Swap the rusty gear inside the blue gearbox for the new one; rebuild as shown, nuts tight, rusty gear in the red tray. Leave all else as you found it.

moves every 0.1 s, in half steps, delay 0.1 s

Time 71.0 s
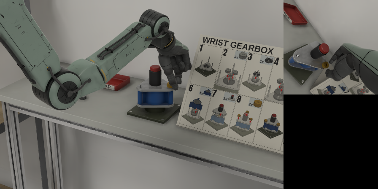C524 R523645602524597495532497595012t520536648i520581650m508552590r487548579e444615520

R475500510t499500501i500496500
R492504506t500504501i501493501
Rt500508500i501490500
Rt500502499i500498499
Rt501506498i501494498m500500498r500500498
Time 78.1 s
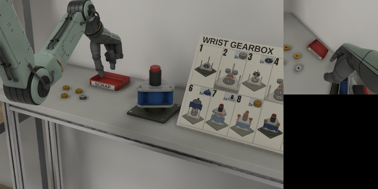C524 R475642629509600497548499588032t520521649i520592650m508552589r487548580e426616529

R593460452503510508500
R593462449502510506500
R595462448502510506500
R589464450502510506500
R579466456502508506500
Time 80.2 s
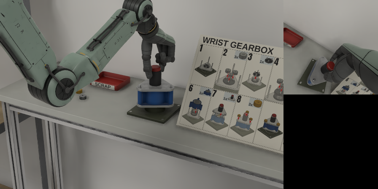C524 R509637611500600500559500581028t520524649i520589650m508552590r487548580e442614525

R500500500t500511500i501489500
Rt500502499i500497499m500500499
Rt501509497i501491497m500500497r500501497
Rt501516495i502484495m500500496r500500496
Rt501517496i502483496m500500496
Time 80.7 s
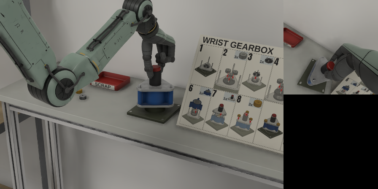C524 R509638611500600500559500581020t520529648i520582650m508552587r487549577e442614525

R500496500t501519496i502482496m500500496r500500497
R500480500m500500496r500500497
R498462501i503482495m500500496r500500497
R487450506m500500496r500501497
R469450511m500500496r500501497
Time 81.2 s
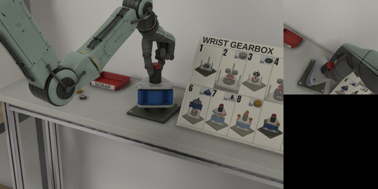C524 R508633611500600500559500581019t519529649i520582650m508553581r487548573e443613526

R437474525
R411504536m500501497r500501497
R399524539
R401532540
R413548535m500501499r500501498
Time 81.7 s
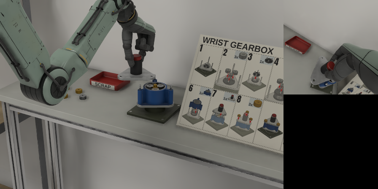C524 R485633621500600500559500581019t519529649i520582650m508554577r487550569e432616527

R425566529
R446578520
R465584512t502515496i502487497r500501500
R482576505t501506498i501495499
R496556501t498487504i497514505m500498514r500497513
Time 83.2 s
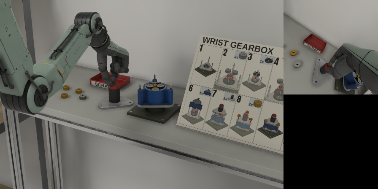C524 R472649626500600500559500581007t519537649i521575650m508553586r487549580e425618524

R566454470500494500500t500491500i499509500m500500503
R585464462500492500500t500489500i498511500
R593474459500490500500t500489500i499511500m500500502
R597480458497490499500t500489500i499511500
R593488459497490499500t500488500i500511500
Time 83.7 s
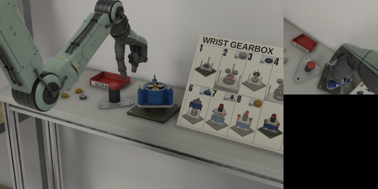C524 R495639616500600500552500585029t519523649i519590651m508552590r487549580e436616524

R582500464500492500500t500488500i500511500
R563514472t500488500i500511500
R533528485t500489500i500511500
R507532496t500489500i500511500
R498520501t500491500i500508500
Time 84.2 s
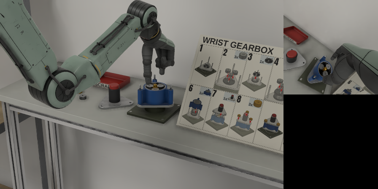C524 R509643610499600500549500587053t519507649i519606651m508552590r487549580e442615523

R498506501i500505499
hold
hold
R499514503
R501530504500498500500
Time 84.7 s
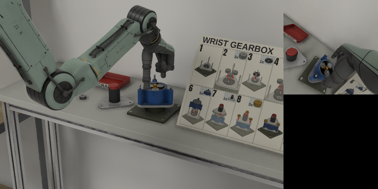C524 R509645610500600500549500587064t519499649i519613650m508552590r487549580e441615522

R502536503
R501530502i500497500
R499516498t500503499i500494500
R499504498t500507499i500491500
Rt500510500i500489500
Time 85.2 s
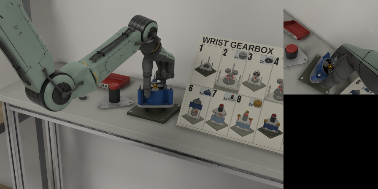C524 R509652610500600500549500587060t519501649i519608650m508552590r487549580e440615522

Rt500511500i500489500
Rt500511500i500499500
Rt501505500i501494500m500500499r500500499
Rt501513500i502485500m500500496r500500496
Rt501521499i502474498
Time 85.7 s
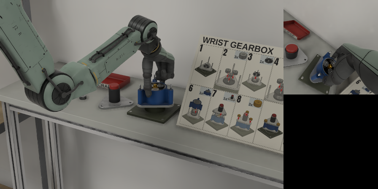C524 R509652610500600500549500587050t519509649i519603650m508552589r487549579e440615522

R500498500t501522499m500500496r500500496
R500478500t501525498i502474497m500500496r500500497
R500456500m500500496r500500497
R500442500m500500496r500500497
R499436498m500500496r500501497
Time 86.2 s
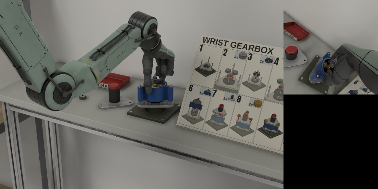C524 R509646610500600500549500587048t519509649i519601650m508553583r487549574e442615523

R500436500
R499440506m500500496r500501497
R492446527
R484454554m500501497r500501497
R477474583500500500500
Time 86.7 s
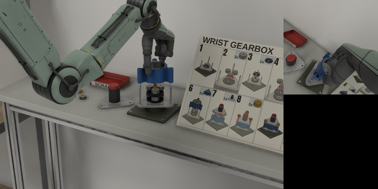C524 R507630616500600500549500587048t519509649i519601650m508553577r487550569e445610530

R471492604
R467510609
R470528605
R474554587
R480578567
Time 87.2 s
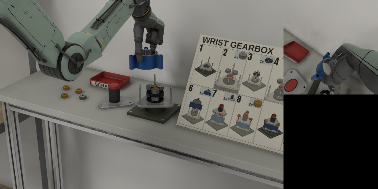C524 R500634642499600499549501587049t519510649i519601650m508554576r487551568e445601546

R486592543
R492590524
R497572509
R501550502
R502524499
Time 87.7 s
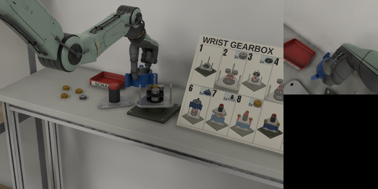C524 R497658651500600499549501587049t519509649i519601650m508554576r487551568e444600548

hold
hold
hold
hold
R501506497
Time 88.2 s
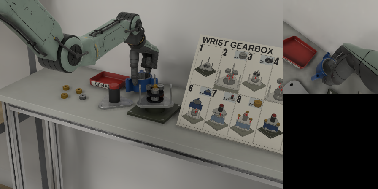C524 R497659651500600500549500587049t519509649i519601650m508554576r487551568e444600548

R501514497501500502500
R500514500
R500508500t501519499i502481499r500501500
R499504498t500506500i500493500
Rt500499500i500501500r500499500
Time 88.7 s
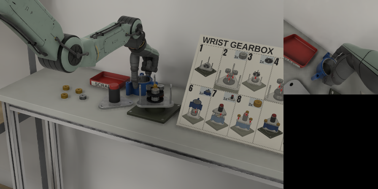C524 R497663651499600501549500587049t519509649i519602650m508554576r487551568e444600548

Rr500499500
R500500500t500499500
Rt500499500i500501500
Rt500497500i500502500
Rt500494500i500507500m500499504r500499503
Rt500491500i500509500m500499508r500499506
Rt500494500m500498509r500498508
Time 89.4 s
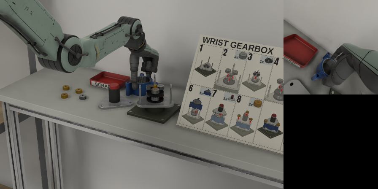C524 R497663651499600501549500587063t519500649i519611650m508552582r487549572e444600548

Rt500498500m500500507r500499507
Rm500500506r500499506
R500500500500498500500
R500486500r500500502
R500462500
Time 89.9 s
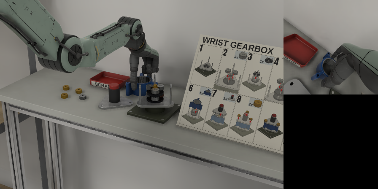C524 R497660651499600501548500588064t519500649i519613650m508552589r487548579e444600548

R505446482498502501500t501502500i501496500
R512442451498504501500t501506500i501493500
R521446423500506500500t500509500i500495500
R525452408500508500500t500504500i500494500
R528458402498510501500t500504500i500495500
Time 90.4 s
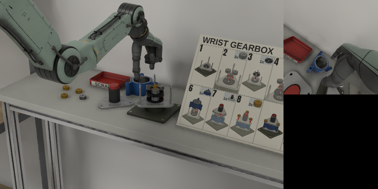C524 R501646636500600502552499585053t519507649i519606650m508552589r487548579e442608538

R528462399497510499500t500499500i500499500
R528468402497510499500t500506500i500494500m500500499r500500499
R526478406496508501500t500499500i500499500m500500501r500500501
R520498426497506502500t500499500
R510526464t500501500r500500501
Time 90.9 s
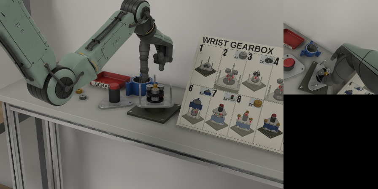C524 R509640610500600501559499581050t520508649i520602650m508552590r487548580e441614524

R503536493t500502500
R501520502
hold
hold
hold
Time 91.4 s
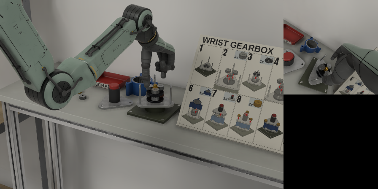C524 R509644610500600500559500581048t520510649i520602650m508552590r487548580e440615523

hold
R500516500
R501530502499498498500
R500536500
R500534500
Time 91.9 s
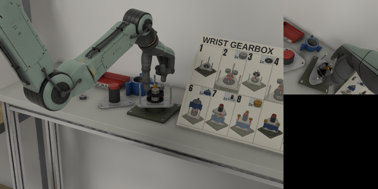C524 R509650610500600500558500581048t520510649i520602650m508552590r487548580e439616522

R500530500
R500526500t500501500i500498500
R500516500t500505500i500494500
Rt500508500i500491500
Rt500510500i500489500
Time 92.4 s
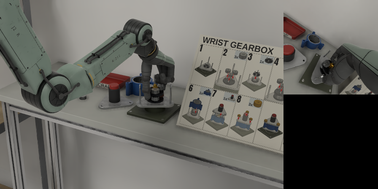C524 R509655610500600500558500581042t520514649i520597650m508552590r487548580e438616521

Rt500511500i500489500
Rt500510500i500495500
Rt500500499i500498500m500500499
Rt500505499i501493499m500500497r500500497
R500500500t501510498i502487498m500499496r500500496
R500498500m500500496
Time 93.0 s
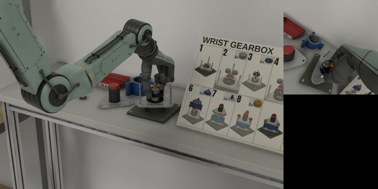C524 R509655610501600500558500581033t519519649i520591650m508552587r487548577e438616521

R500484500t501513498i502486498m500500496r500500496
R500470500i501486498m500500496
R500462500m500500496r500500497
R500460500m500500496r500501497
R500460500
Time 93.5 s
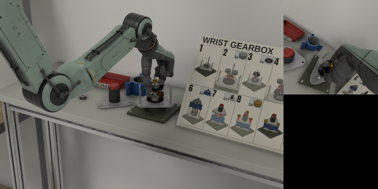C524 R509647610501600500558500581033t520519648i519590650m508552580r487549572e439616522

R500462500m500500496r500501497
R500462500
R503460505501502502500m500501497r500501497
R523470530501510502500
R544484557500520500500
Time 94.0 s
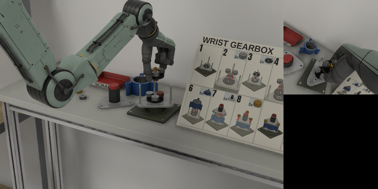C524 R511639613500600501561500579033t519519648i519590650m508553576r487550569e443613527

R554502572499524498500m500501499r500502499
R556516576499528498500
R548526564500528500500
R539534551502524499500
R534542543502522496500
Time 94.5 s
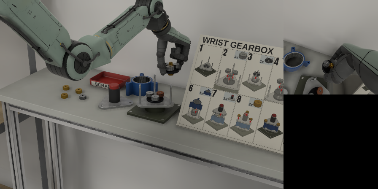C524 R525645631499600499579502562034t520519648i519590650m508554576r487552568e452600543

R527552537502516496500
R520566530
R515572519
R507560507
R501542502
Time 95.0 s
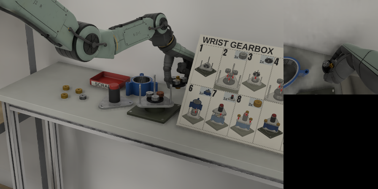C524 R530663638500600499583501556034t520519648i519590650m508554576r487552568e456592550

R499520498
hold
hold
hold
R502508499504502502500
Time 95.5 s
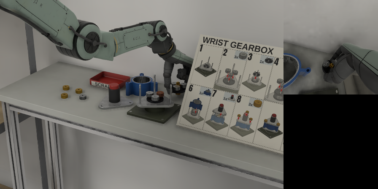C524 R530665638500600500583500556034t520519648i519590650m508554576r487552568e456592550

R503514498508504504500
R502514496507502503500
R502510499t500510499i501490499
R500506500t500503500i500497500
Rt500499500i500501500
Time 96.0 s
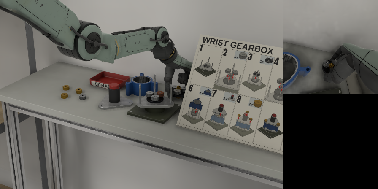C524 R531668638498600504584499555035t519519649i519591650m508554576r487552568e457592550

hold
Rt500499500i500501500
Rt500499500
Rt500497500i500503500
Rt500494500i500507500m500499504r500498503
Rt500492500i500509500m500499507r500497507
Rt500495500m500500507r500497508
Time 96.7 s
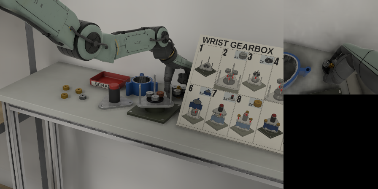C524 R531668638499600504584499555046t519511649i519600650m508553581r487549572e457592549

Rm500500507r500498508
Rm500500507
R498500501501498502500r500500503
R498494501m500500504r500500502
R502474499500500500500
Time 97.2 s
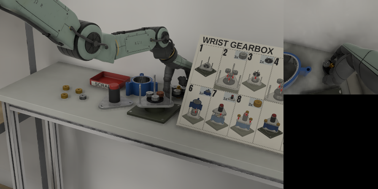C524 R531667638498600504583499556048t519510649i519602650m508553589r487548579e457592549

R501454497
R499440498
R495434496t500503500i500499500
R485442481497496499500t500506500i500495500
R471454464497490499500t500509500i500492500
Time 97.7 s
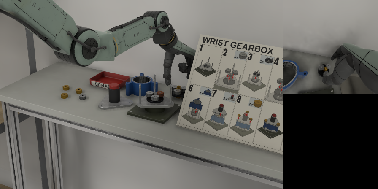C524 R529652636499600504583499556045t519512649i519600650m508553590r487548580e454597546

R464458454497488499500t500511500i500490500
R459462446497484499500t500511500i500489500
R451466439496480501500t500510500i501489500
R449468435496480501500t500509500i501488500
R448468434496480501500t500508500i501494500
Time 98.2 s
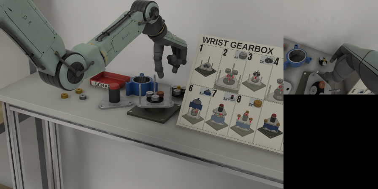C524 R515640619500600502572498570020t519529649i520582650m508553590r487548580e445609532

R454472439496482501500t501502500i501495500
R465480456497488502500t500503500i500498500
R479490473497492502500t500501499i500495499m500500499
Rt501506499i501492498m500500497r500501498
Rt500501500i500501500m499500500r500501500
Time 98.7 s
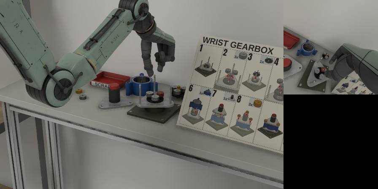C524 R509637610500600500565500576011t520534648i521575649m508553588r487549579e440614525

Ri500503501m500500501
Rm500500502r500499501
R502498499501488502500
R506498501504468502500
R509500503505456504500
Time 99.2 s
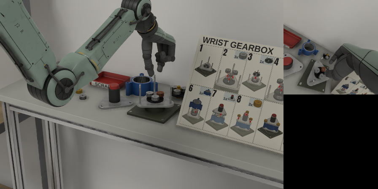C524 R509636611499600501552499585014t519533649i521579650m508553590r487548580e443613525

R511500505503452505500
R511498505503450505500
R508500504504450507500
R508500504504450507500
R509500503503450508500
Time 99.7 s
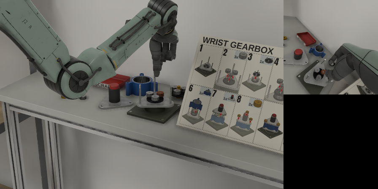C524 R512636612493600502506498600014t519533649i521579650m508553590r487548580e454607527

R509504503502458506500
R509508506502472503500
R508518504501484502500
R504534502
R502546499
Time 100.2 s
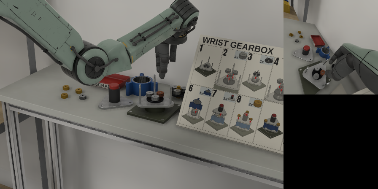C524 R513643613490599501487497599014t519533649i521579650m508553590r487548580e462601531

R500546500500500500500
R500542500
R500538500
R500528500
hold
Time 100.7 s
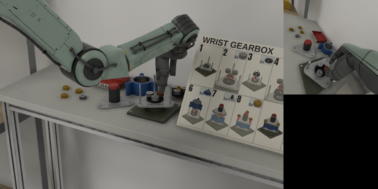C524 R513653613489599501487497599014t519533649i521579650m508553590r487548580e461602530

hold
hold
hold
R498510501
R498520501
R500522500
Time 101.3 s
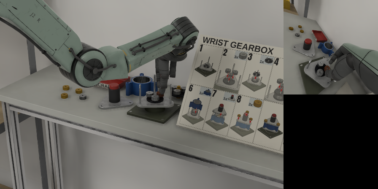C524 R513654613490599501487497599014t519533649i521579650m508553590r487548580e461603530

R500518500t500502500i500497500
R500510500t500505500i500494500
Rt500505500i500494500
Rt500505500i501494500
Rt500501500i500496499
